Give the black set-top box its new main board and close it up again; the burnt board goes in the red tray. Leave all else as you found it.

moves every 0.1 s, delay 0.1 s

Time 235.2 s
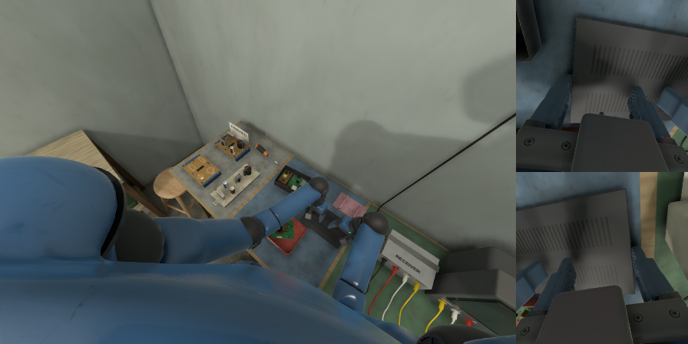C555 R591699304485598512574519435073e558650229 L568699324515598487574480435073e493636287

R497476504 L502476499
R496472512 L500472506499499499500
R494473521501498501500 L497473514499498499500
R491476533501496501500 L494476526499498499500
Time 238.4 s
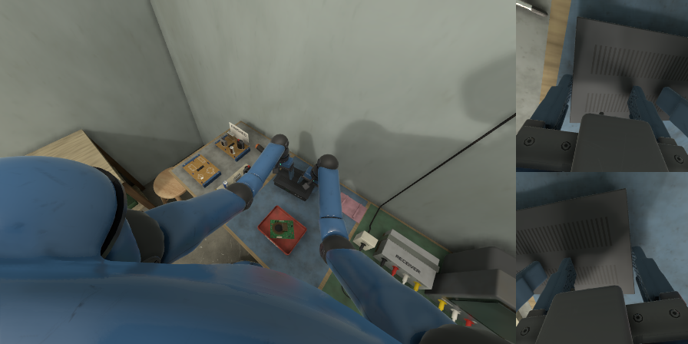C555 R562690359489599513583516446073e561637273 L536690377521597492581478446073e484626312

R497502502500500504500 L502501497498500502500
R498502502500500505500 L503501497498501502500
R499502502500500504500 L503501498498501501500
R499501501 L501501498498500501500
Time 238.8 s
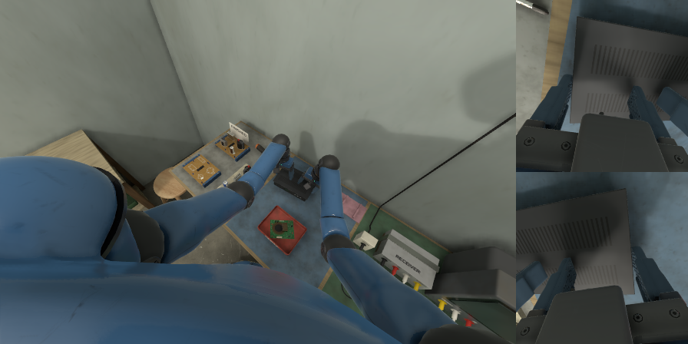C555 R562691359484598511582519446073e562637273 L536691376518598491581480446073e485625313

R501500500 L499501499
R503501498 L498501501
R504502497 L496501503
hold
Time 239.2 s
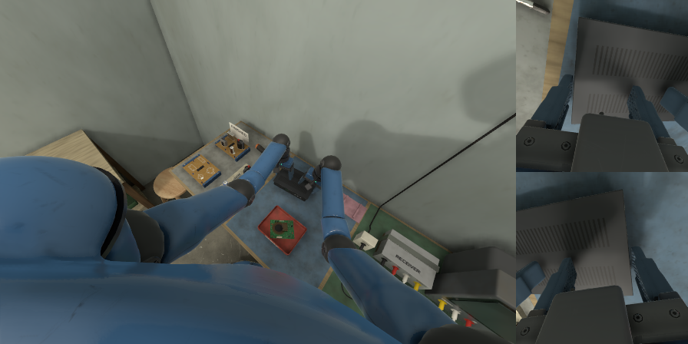C555 R563691359483598511582520446072e563637273 L536691377517598489582480446072e486623314

hold
hold
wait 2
R501500499
hold
